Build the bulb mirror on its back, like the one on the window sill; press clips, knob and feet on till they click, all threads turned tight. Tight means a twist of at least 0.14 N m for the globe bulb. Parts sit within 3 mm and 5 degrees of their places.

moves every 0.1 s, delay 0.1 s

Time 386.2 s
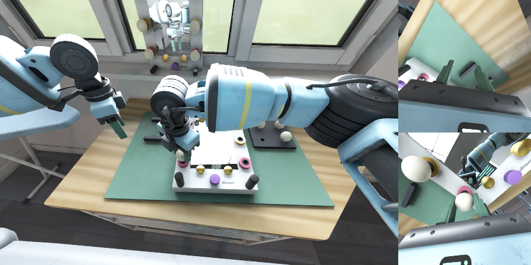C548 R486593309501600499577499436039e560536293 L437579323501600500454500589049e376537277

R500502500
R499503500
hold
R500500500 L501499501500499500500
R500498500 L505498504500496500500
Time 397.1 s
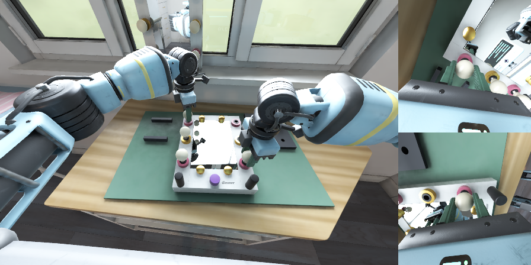C548 R538594307500600499511499401039e609541278 L487593357501600501531500405038e433542301

R502502500499495499509 L501501499499544500500
R502502500499477499500 L501501499500553500500
R500500500500458500500 L501501499500553500500e500498500
R499500500500450501500 L501501499500553500500
R500500500500448501500 L501501499500553500500
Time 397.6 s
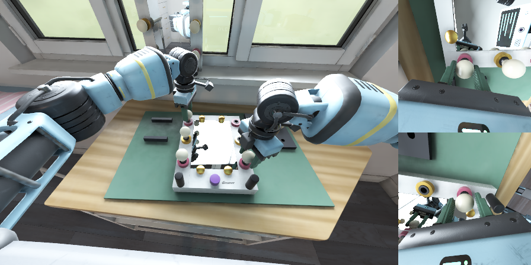C548 R539594307501600499551498414048e609542278 L487593358501600500454501411038e433542301

R500500500500448500500 L501501499500553500500
R500500500500448500500e500498500 L501501499500554500500e500499500
R500500500500448500500 L501501499500554500500
R500499500500448501500 L500501499500553500500
R500500500499448501500 L500501499499553500500
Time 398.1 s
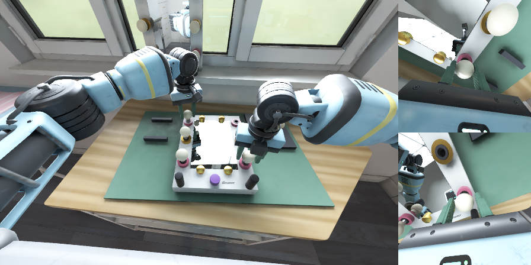C548 R539594307501600499599499485048e609541278 L487593358501600501402501480038e433542301

R500500500499448500500 L500501499500553500500e499497500
R500500500500448500500 L500501499500553500500
R500500500500448501500e501498499 L500501499500552500500
R500500500500448501500 L500501499500552500500
R500500500500448500500 L500501499500553500500
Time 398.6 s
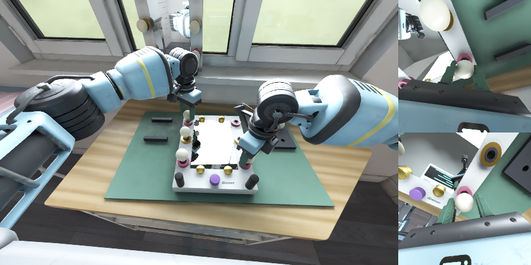C548 R539595307501600498560501580048e609542278 L487594358501600501436500577038e433542301

R500500500500448500500 L500501499500553500500
R500500500500448500500 L500501499500552500500
R500500500499448500500e500498500 L500501499500552500500e500498501
R500500499499448500500 L500501499500552500500
R500499500500448501500 L500501499500553500500
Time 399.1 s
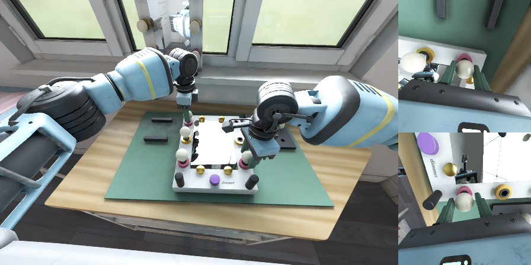C548 R539594307501600498467502594048e609542278 L487594357501600500528500596038e433541302

R500500500500448501500 L500501499500553500500
R500500500500448500500 L500501500500552500500e501498500
R500500500500448500500 L500501500501552500500
R500500500499448500500e500498500 L500501500501552500500
R500500500499448500500 L500501500500552500500
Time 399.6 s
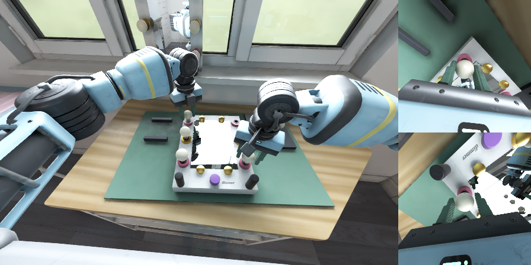C548 R539594307501600499406501535048e609543278 L487594357501600500592499539038e433541302

R500500500500448500500 L500501500500552500500
R500501500500452500500 L500501500500549500500
R500500500500470500500 L500501500500530500500
R500500500500489500500 L500501500500511500500
hold
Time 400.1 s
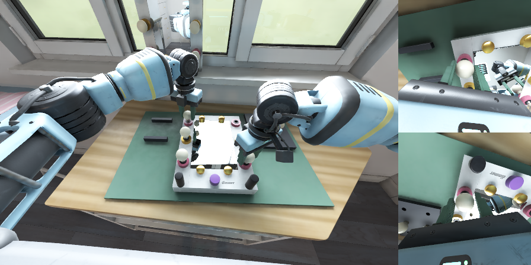C548 R539594307501600499412500453048e609543278 L487594358500600500590500457038e433542302

hold
R500500500499479500500 L500501500500498500508
R500500500499461500488e500498500 L501501500500494500500e498497499
R500500500500471501500 L500500500500476500500
R500500500500494500500 L500498500500458500500
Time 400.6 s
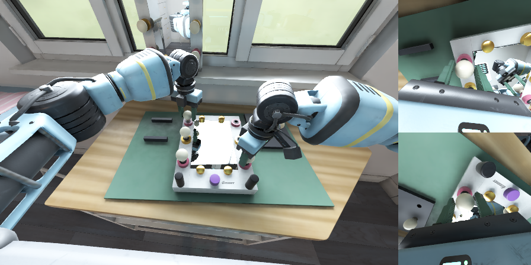C548 R539594307501600498430500429048e609543278 L487594357500600500591500458046e433542301

R501500500500522500500 L500500500500450500500
R501500500500542500500 L500500500500448500500e500499500
R501500500500551499500 L500500500500448500500
R501500500500553499500 L500499500500448500500
R501500501501552499500e500497500 L500501500500448500500e501499501
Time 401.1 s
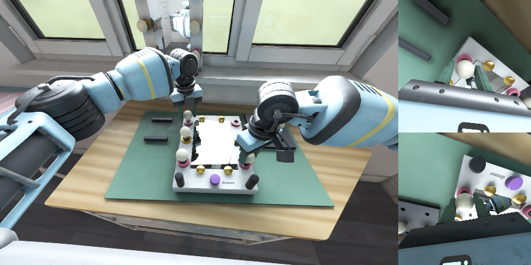C548 R538595307500600498404500474039e609544278 L487594357501600500585499553046e433542302

R501500501501552499500 L500500500500448500500
R501500500500552499500 L500499500500448500500
R501500500500552499500 L500501500499448500500
R501500500500552499500e499497501 L501500500500448500500e501499500
R501500500500552499500 L500500500500448500500
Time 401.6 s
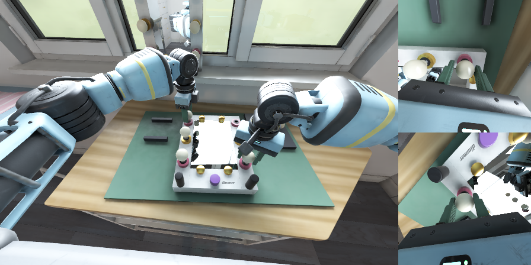C548 R538595307500600499424501565039e609543278 L487594357501600500503500600046e433542301

R501500500500553499500 L500499500500448500500
R501500500500553499500 L500501500500448500500e501499501
R501500500500552499500 L500500500500448500500
R501500500500552499500e498497501 L500499500500448500500
R501500500500552500500 L500500500499448500500
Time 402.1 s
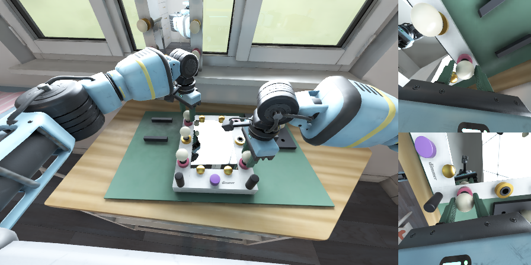C548 R538595307501600499502501600039e609543278 L487594357501600501425500566046e433542301

R501500500500552500500 L501500500500448500500
R501500500500552500500e500498500 L500501500500448500500e500499501
R501500500500552499500 L500500500500448500500
R501500500500552499500 L500500500500448500500
R501500500500552499500 L501500500500448500500
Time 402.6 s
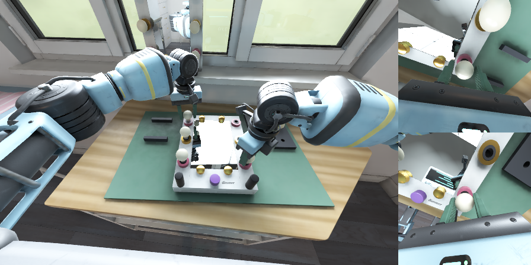C548 R539595307501600499589500546039e609543278 L487594357501600500406501465046e433542302

R501500500500552499500e500498500 L500500500500448500500e499499500
R501500500500552499500 L500500500500448500500
R501500500500552499500 L500500500500448500500
R501500500500552499500 L500500500500448500500e500499500
R501500500500552499500 L500500500500448500500
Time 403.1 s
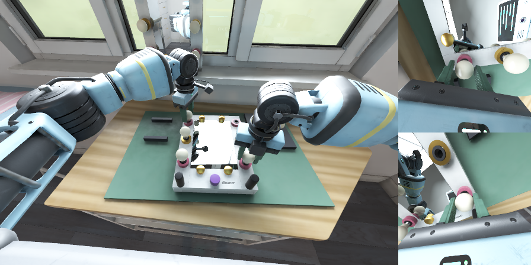C548 R538595307500600499592499461039e609543278 L487594357501600500467500406046e433542302

R501500500500552499500e498496501 L500499500500452500489
R501500500500552499500 L500500500500471500500
R501500500500549499510 L500500500500494500500
R501500500499530499508 L500500499500521500500
R500500500499506499500 L500500499500542500500
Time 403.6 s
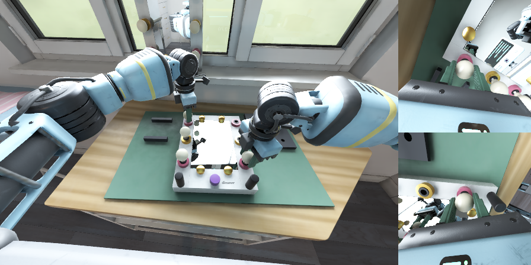C548 R539595307500600499515499401049e609542278 L487594358501600500525500403038e433543301

R499500500500478500500 L501500499500551500500e500498500
R500500500500458500500 L501500499500553500500
R500500500500450500500 L501500499500553500500
R500500500500448501500e500498500 L500500499500553500500
R500500499500447501500 L500500499500553500500e499498500
